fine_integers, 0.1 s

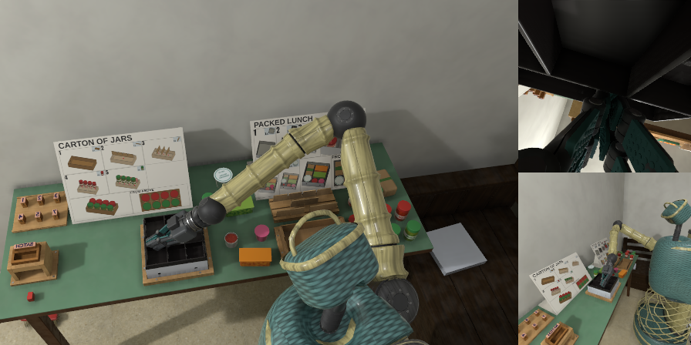R 592 270 880, 22 78 -58, -96 27 1, 2. Camera -252 374 2204, 56 -31 -77, -45 -89 3
59159,27002,88024,-13740,18289,7164,204

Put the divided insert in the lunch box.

59095,26981,85788,-13734,18272,7165,0
